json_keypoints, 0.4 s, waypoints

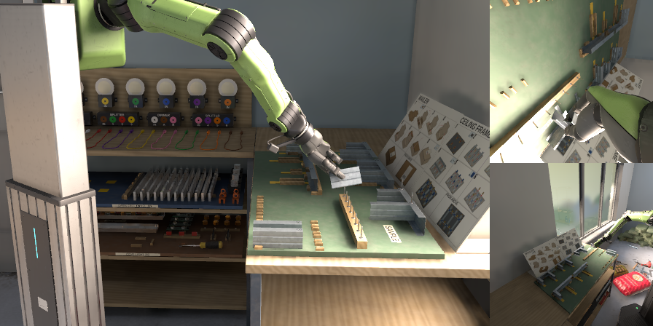R 340 -639 154, 7 -84 -54, 83 35 -43, 0, tips 14 39 124, 24 50 126, 7 52 125, -10 43 56. Base. Camera -872 -1279 579, 75 60 -28, 62 -78 0
{"arm": {"points": [331.6, -538.0, 218.4, 332.0, -642.4, 158.4, 348.7, -635.5, 149.8], "thumb": [14.4, 39.3, 124.4], "index": [23.6, 49.9, 125.6], "middle": [6.5, 52.1, 125.0], "ring": [-10.0, 43.2, 55.7]}, "base": [0.0, 0.0, 0.000]}

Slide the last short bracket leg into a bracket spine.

{"arm": {"points": [382.6, -513.6, 221.3, 371.1, -605.7, 144.6, 390.8, -603.8, 142.0], "thumb": [19.0, 62.0, 115.2], "index": [20.2, 38.2, 120.6], "middle": [5.6, 45.7, 121.6], "ring": [-10.0, 43.3, 55.7]}}
